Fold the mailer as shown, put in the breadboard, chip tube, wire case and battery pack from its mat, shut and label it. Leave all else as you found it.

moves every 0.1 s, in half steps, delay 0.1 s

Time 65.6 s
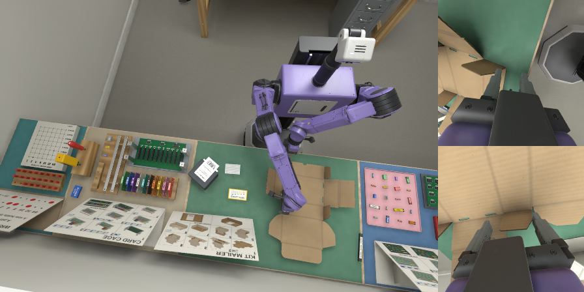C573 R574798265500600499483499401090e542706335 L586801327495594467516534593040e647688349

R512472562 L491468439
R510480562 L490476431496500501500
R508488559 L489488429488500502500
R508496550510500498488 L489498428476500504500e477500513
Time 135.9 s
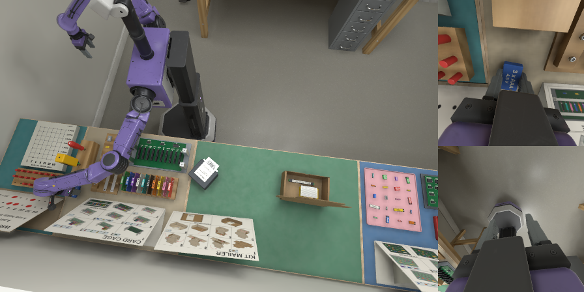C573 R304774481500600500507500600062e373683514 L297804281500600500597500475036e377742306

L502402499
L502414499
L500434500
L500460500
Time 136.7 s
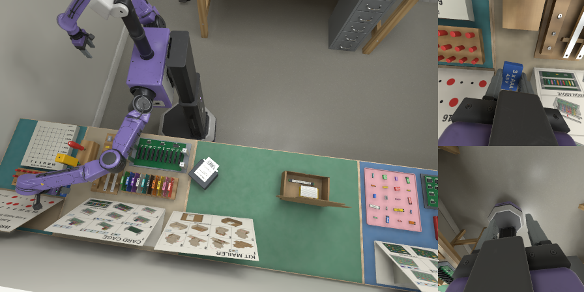C573 R304774481500600500507500600062e373683514 L297784281500600500597500475036e377738307

L501474504500498500500
L501448508
L503412514500496500500
L504386518500494500500
L505368519500494500500
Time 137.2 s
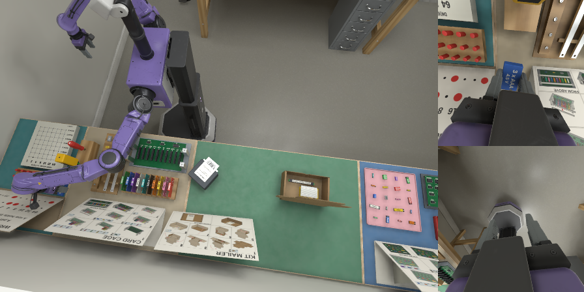C573 R304774481500600500507500600062e373683514 L298777282500600500597500476036e376737307

L503362520499492498500
L503360520499492498500e471444525
L502362523499490498500e469432532
L503368537500484500500e481424535
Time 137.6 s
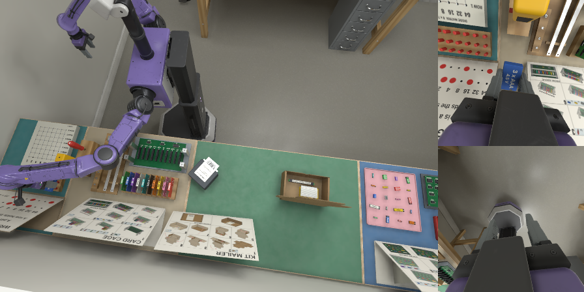C573 R304774481500600500507500600062e373683514 L298755285500600500598500480036e373729310

L503378556500474500500
L505406583500456500500
L503440609500440500500
L503474626500428500500
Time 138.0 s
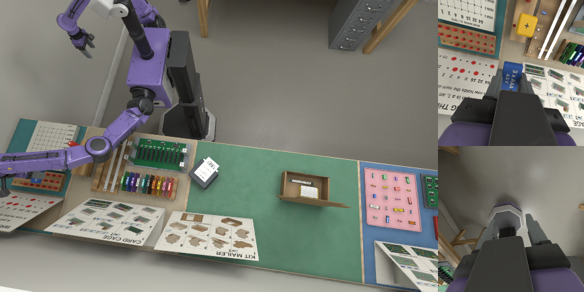C573 R304774481500600500507500600062e373683514 L298735293500600500600500493036e371717315

L502498635502424499500e526476501
L502512640502422499500e522480503
L500516642502422499500e513478508
L500518642502422499500e508470516
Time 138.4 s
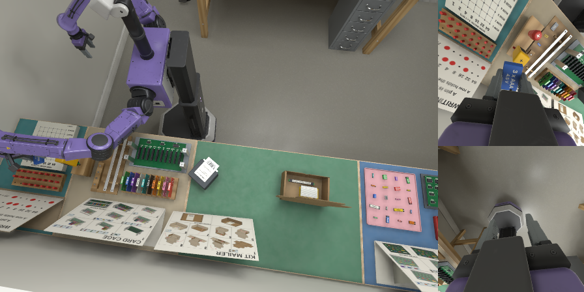C573 R304774481500600500507500600062e373683514 L299732314500600499594500533036e376711316

L500520642502422499500e503466520
L500524642502426499500e492474520
L502530642502430499500e482488515
L503538639503438501500e475496513
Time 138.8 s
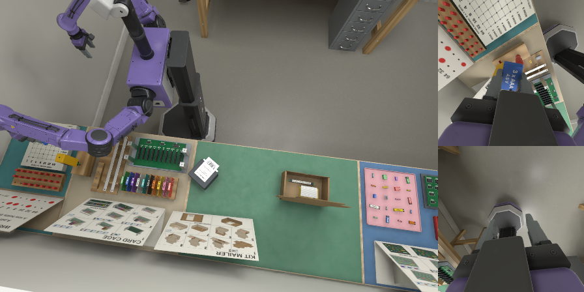C573 R304774481500600500507500600062e373683514 L299735337500600499572500570036e376706319

L505544637503444501500e475490518
L504550635503450501500e473482527
L506554634503454501500e472474534
L508558633501456502500e470470541
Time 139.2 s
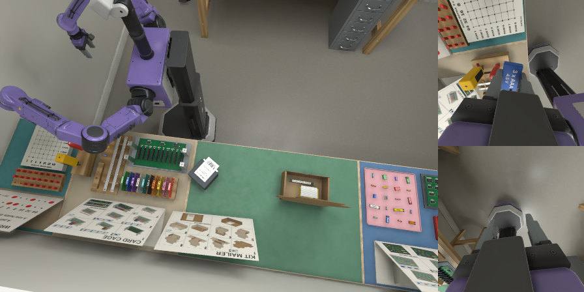C573 R304774481500600500507500600062e373683514 L299742359500600500545500589036e372704322

L508558633501458502500e466468548
L507558631503460501500e463468556
L507560631503460501500e459468564
L507560631503460501500e456468573
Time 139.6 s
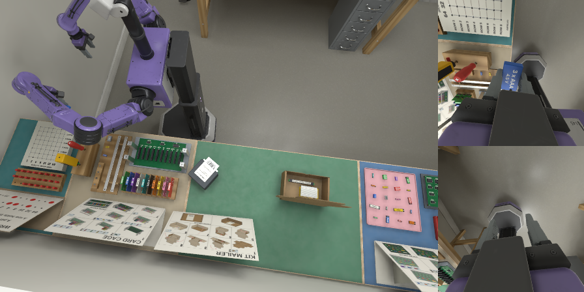C573 R304774481500600500507500600062e373683514 L300751380500600499522501598036e367699330

L506558630502460499500e456470578
L506548611503466501500
L503538586503474501500
L503524554503484501500
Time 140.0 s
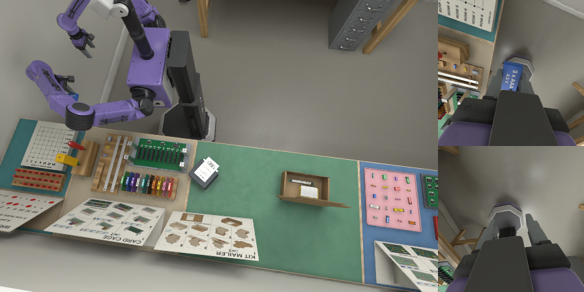C573 R304774481500600500507500600062e373683514 L301759400500600499499501600036e361693342

hold
L502506510
hold
hold
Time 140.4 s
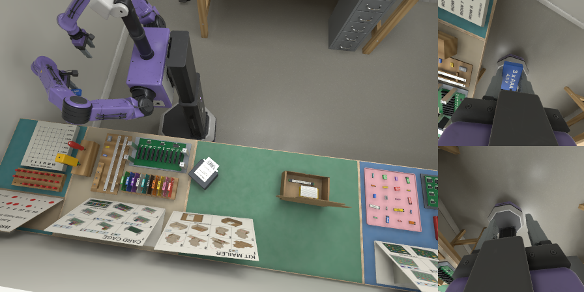C573 R304774481500600500507500600062e373683514 L302762406500600500492500600036e359692347

hold
B499500500
B495500499
B488500498
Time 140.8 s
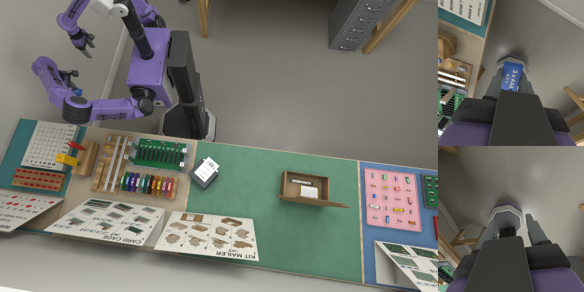C573 R305774481500600500507500600062e373683514 L302763406500600500492500600036e359692346

B482500497
B476500496
B471500495
B465500494
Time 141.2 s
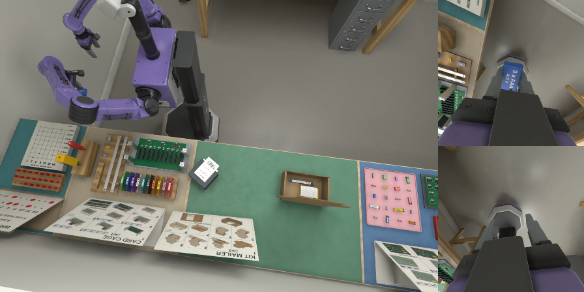C573 R314774482500600500508500600062e380683514 L310763407500600500493500600036e365692346

B460500493
B454500493
B450500492
B446501491
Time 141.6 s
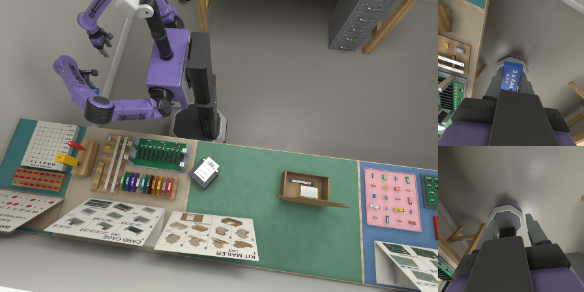C573 R333774482500600500510500599062e399683513 L328763408500600500495500600036e380692346

B442501490
B438501491
B435500491
B432501490
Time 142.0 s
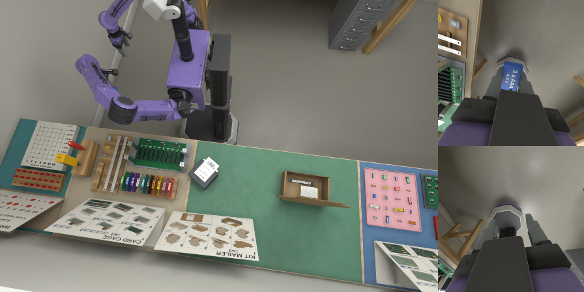C573 R360774483500600500513500599062e426683512 L353763409500600500498500600036e403692345

B430501489
B428501489
B427501490
B426501488
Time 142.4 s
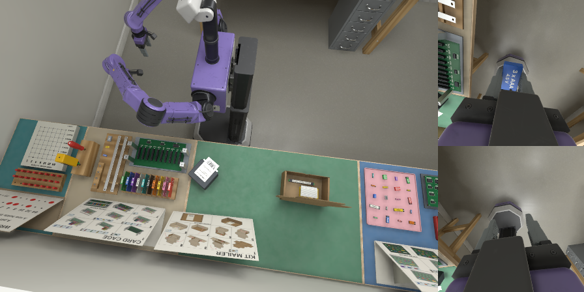C573 R392774483500600500516500599062e459683509 L383763408500600500502500600036e430692343

B426501489
B427501489
B428501489
B429501489
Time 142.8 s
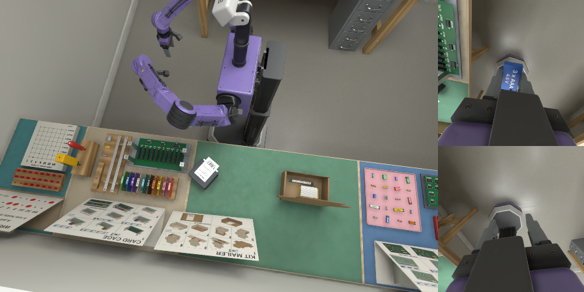C573 R426774481500600500520500598062e493683505 L414763407500600500505500600036e459692340

B430501490
B432500490
B435500491
B439501490
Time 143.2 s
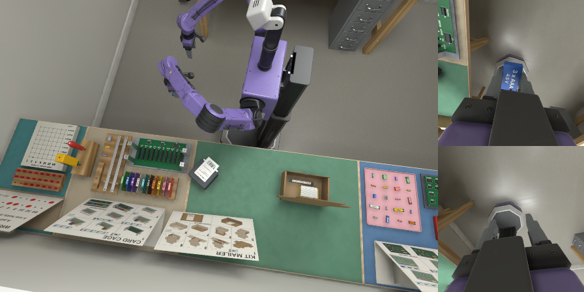C573 R457774478500600500523500597062e526683500 L443763404500600500508500600036e486692336

B443501489
B447500492
L498500501 B451500494
B456500493
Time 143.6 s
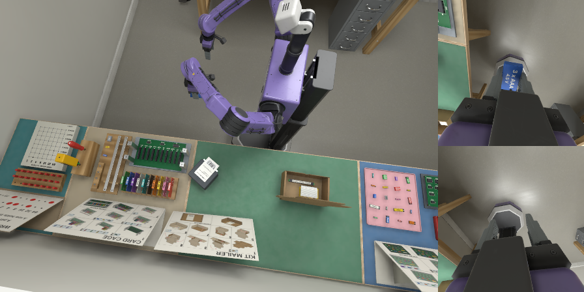C573 R483774475500600500525500597062e553683495 L466763402500600500511500599036e508692333

B461500493
B466500494
B472500495
B478500496
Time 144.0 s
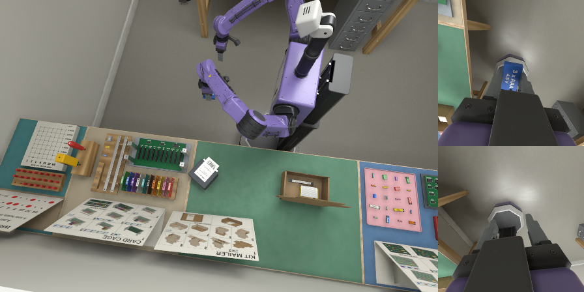C573 R500774473500600500527500596062e571683491 L482763400500600500513500599036e524692330

B483500497
B489500498
hold
B499500503
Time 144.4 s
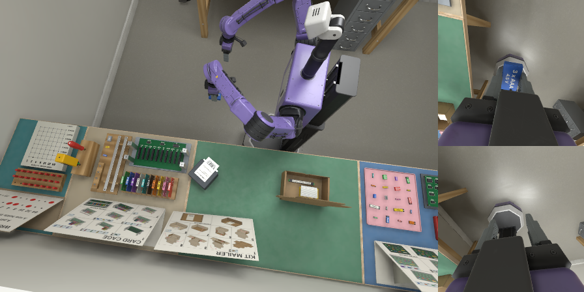C573 R507774471500600500528500596062e580683489 L488762399500600500514500599036e531692328

B499500509
B498500517
B497500524
R501498497 B496500531
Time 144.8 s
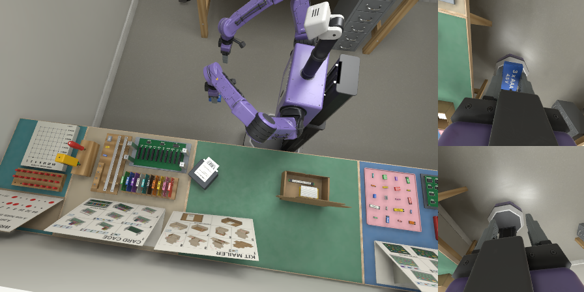C573 R505774468500600500525500597062e578683488 L489763395500600500510500599036e533692326

L501500497 B496500537
R499500498 L499500498 B495500544
R499500498 B494500550
L501498497 B493500555
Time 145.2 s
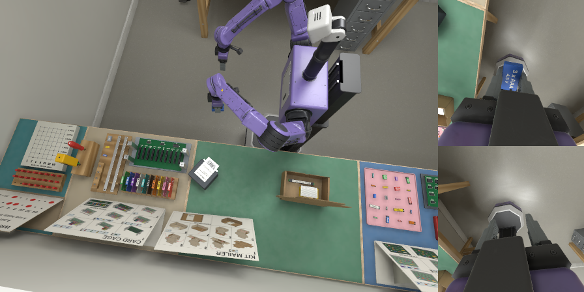C573 R499774455500600500513500599062e571683484 L492763380500600500498500600036e544692318

B493500560
B492500565
R499500498 B491500570
B491500574
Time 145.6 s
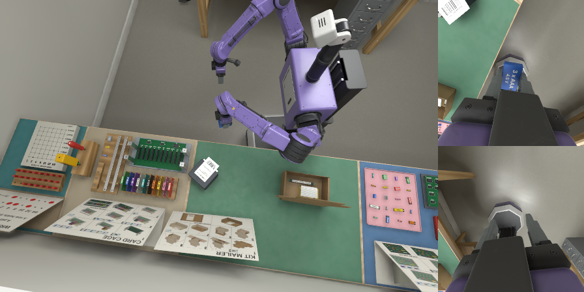C573 R495774433500600500495500600062e560683475 L502763358500600500480500598036e563692307

B491499577
L502500499 B490499580
B490499582
B490499584
